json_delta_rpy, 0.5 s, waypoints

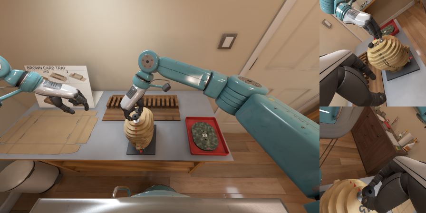R 392 103 259, 0 0 -100, -61 79 0, 11, tips 14 29 124, 16 65 125, 6 45 63. L 398 324 294, 0 0 -100, -34 94 0, 21, tips 15 -22 124, 15 -72 126, 6 -44 74. Base. Head 0 49. Camera 126 0 623, 66 0 -75, 0 -100 0

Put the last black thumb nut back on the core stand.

{"right": {"position": {"x": 0.0, "y": -0.3, "z": -11.3}, "grip": 0.00, "thumb": {"thumb_x": 1.3, "thumb_y": 14.0, "thumb_z": -4.0}, "index": {"index_x": 2.2, "index_y": -16.0, "index_z": -5.1}, "middle": {"middle_x": 0.0, "middle_y": 0.1, "middle_z": 0.0}}, "left": {"grip": 0.22, "thumb": {"thumb_x": 0.3, "thumb_y": 0.1, "thumb_z": 0.0}, "index": {"index_x": -0.1, "index_y": -0.1, "index_z": 0.0}, "middle": {"middle_x": 0.0, "middle_y": 0.0, "middle_z": 0.4}}}
